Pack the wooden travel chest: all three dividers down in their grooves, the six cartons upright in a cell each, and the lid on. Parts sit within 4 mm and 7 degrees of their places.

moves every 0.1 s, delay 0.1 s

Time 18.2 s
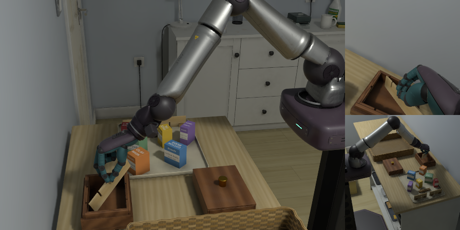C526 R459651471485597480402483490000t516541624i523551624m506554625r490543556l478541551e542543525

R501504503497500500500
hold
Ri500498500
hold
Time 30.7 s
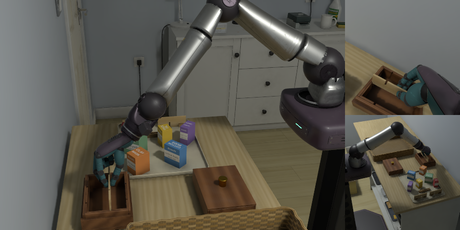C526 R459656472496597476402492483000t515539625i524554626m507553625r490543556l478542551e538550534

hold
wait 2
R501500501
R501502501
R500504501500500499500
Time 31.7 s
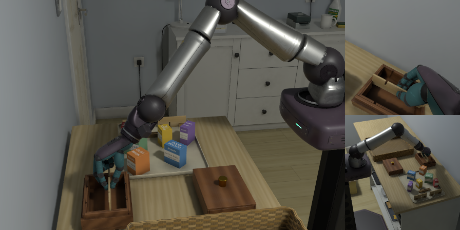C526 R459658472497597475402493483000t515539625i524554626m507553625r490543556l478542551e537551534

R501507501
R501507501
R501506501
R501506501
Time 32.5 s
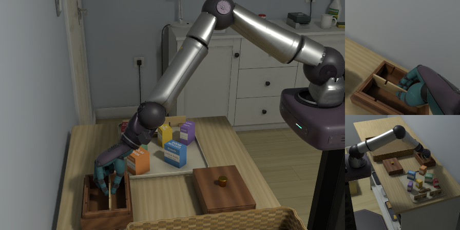C526 R458663472497597475402493483000t515539625i524554626m507553625r490543556l478542551e535556537

R501506501t500502500i500499500m500499500
R501505501t500498500i500502500m500502500
Rt500497500i500504500m500504500
Rt500494499i500508500m500507499r500499501l500500501
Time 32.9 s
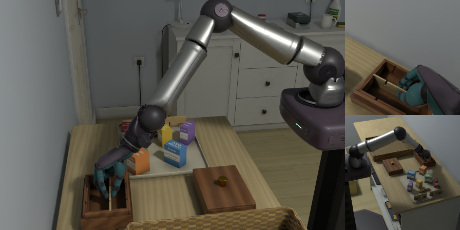C526 R458665472497597475402493483001t515538625i524555626m507554626r490543556l478542551e534558537

Rt500494500i500506500m500507500r500498504l501498503
Rt500497500m500504500r500499503l501497504
Rr500499506l501497504
Rr500499505l500499504
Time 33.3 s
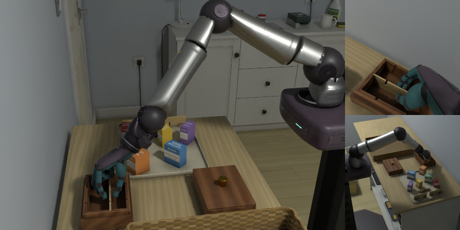C526 R458666472497597475402493483015t515532625i524562626m507562626r490541559l479540554e534559538

Rr500500504l500500503
R502495501i500499500r500500502l500501503
R502488501t500499500i500501500m500501500r500500502l500500502
R502477509499503500500
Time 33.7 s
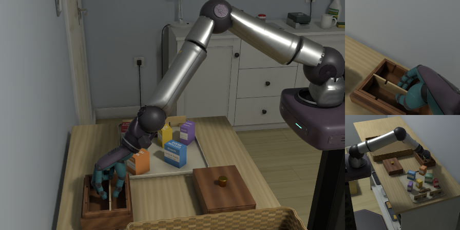C526 R458666472497597475402493483014t515532625i524562626m506562626r490541564l478539558e534558538

R502467520499508500500
R503464538498515500500r500500501
R505468553497521499500
R506476564497525499500
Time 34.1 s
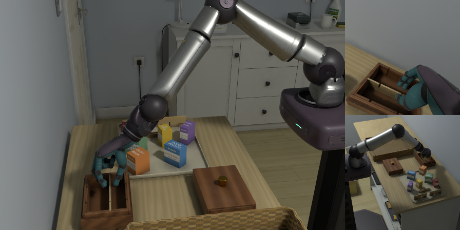C526 R459657477495597474401493491016t515531625i524563626m506563626r490541565l478539559e538551540

R506483569497528499500
R506488571497529500500
R506491572496529500500
R506494572496529501500
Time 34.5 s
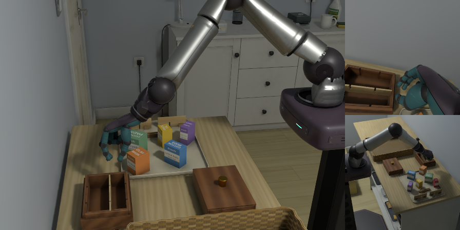C526 R460650499488596473402494521016t515531625i524563626m506563626r490541566l478539559e544544550

R506496572497529501500
R506498572497529501500
R505498572497529501500
R506499572497530501500
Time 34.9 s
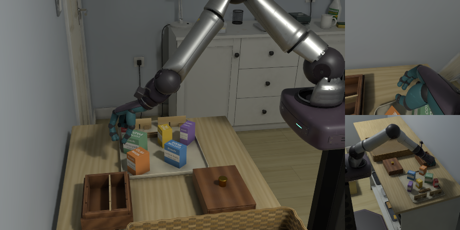C526 R461649522479594475414494551016t515531625i524563626m506563626r490541566l478539559e550541559

R506500572497530501500
R506501572497530502500
R505501572498529502500
R506501572498529502500
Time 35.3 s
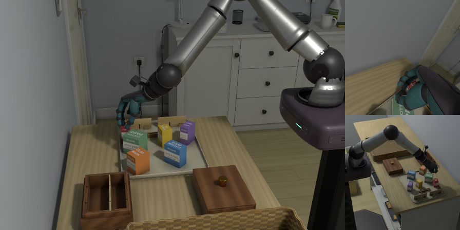C526 R462649546469593480436496577016t515531625i524563626m506563626r490541566l478539559e553540564

R506502571498529503500
R505503568498529503500
R505504564498527503500e499512514
R504505551499522502500e498512512
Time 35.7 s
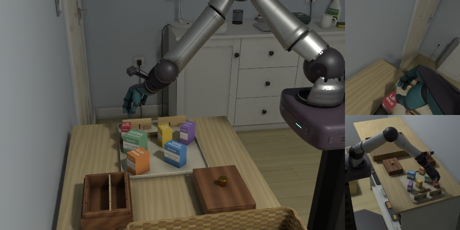C526 R463649569462592488464497593016t515531625i524563626m506563626r490541566l478539559e555541568

R504507536500515502500
R503507520500509501500
hold
R501501503
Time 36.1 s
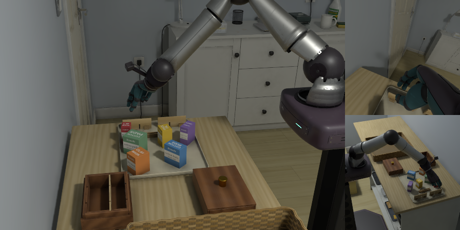C526 R464652583458591496484497599016t515531625i524563626m506563626r490541566l478539559e554545572

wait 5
R501499499
hold
hold
R501503499
R501509498
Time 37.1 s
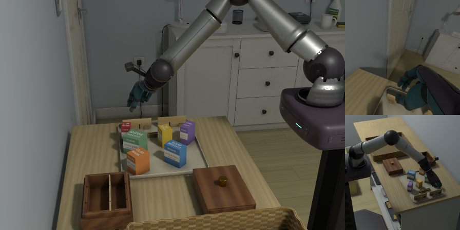C526 R464652584458591496486497599016t515531625i524563626m506563626r490541566l478539559e554545572

R501518498
R501525499t500506500i500494500m500494500
R501530500
R501532500t500506500i500493500m500494500
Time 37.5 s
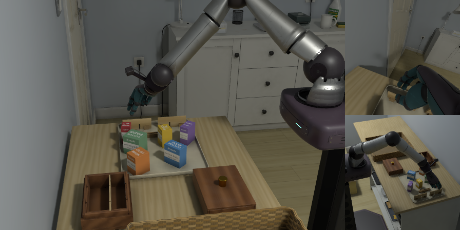C526 R464657584458591496485497599014t515532625i524562626m506561626r490541566l478539559e552548572

R501527499t500506500i500493500m500494500
R501520499t500505500i500493500m500494500
R502511500500500500500t500503499i500497499m500498499
Rt500506497i499497498m499498498r500500499
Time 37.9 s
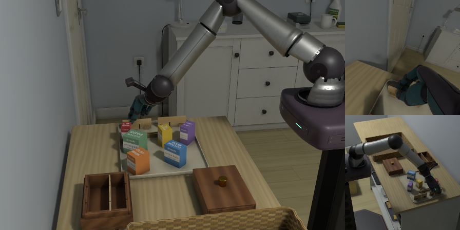C526 R464666584458591496486498599001t515538625i524554627m507554626r490541566l478539559e548554572

R501502499t501511495i498495497m499496497r500500497l501501498
Rt501513495i498494497m499495497l501501497
Rr500500497
Rr500500497l501500498
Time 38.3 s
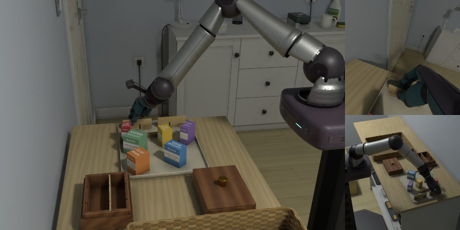C526 R464667584458591496485497599000t515539624i524554626m506554625r490541564l479539558e547555572

R501496500t501510497r500500497l501500498
R501490500i499495498m500496498r500500497l500500498e504495502
R501477499r500500497l500500498e509486501
R501460499t501509497l500500498e515476499
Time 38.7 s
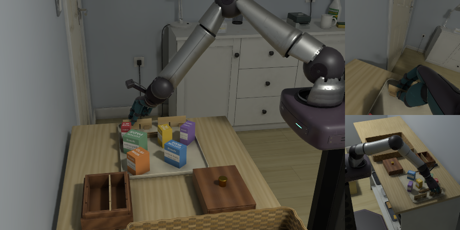C526 R464667584458591496485498599000t515539624i524554625m506554625r490541560l479540555e548555572

R500450490r500501497l500501498e517469493
R499447474500500499500l500501498e514468486
R498454457e508473479
R497463442r499501499l500501499e500480474
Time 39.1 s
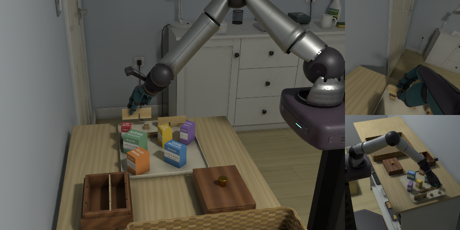C526 R464653581458591496486497599000t515539624i524554625m506554625r490541557l479540552e553546571

R497474435500500498500e494487471
R496481430e489494470
R496486429e485499469
R496490428501500499500e483503468
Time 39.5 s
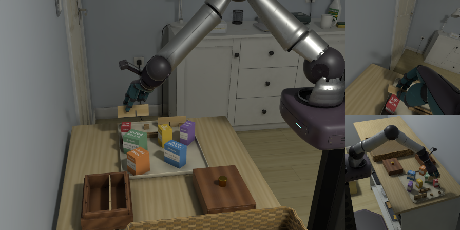C526 R463644564459591496486498599000t515539624i524554625m506554625r490542556l478541551e552540562

R497493428501500499500e482506467
R497496427500500498500e481509465
R497497427e480512464
R496497427500500499500e480514462
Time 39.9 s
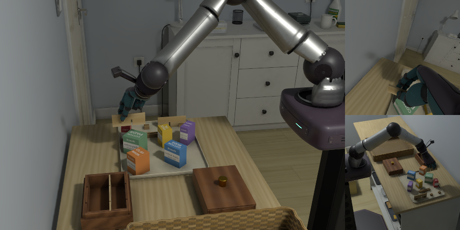C526 R461640538461592497486497599000t515539624i524554625m506554625r490542556l478541551e546542551

R496499428500500499500e481516460
R496500428500500499500e481519458
R496501428500500499500e483521456
R496501428500500499500e484524454
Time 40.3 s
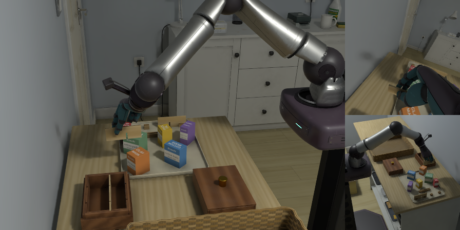C526 R459640514462592497486498599000t515539624i524554625m506554625r490542556l478541551e540546539

R496503428500500498500e486527451
R496504428e488529448
R496506428e490533446
R495508429500500499500e493537443
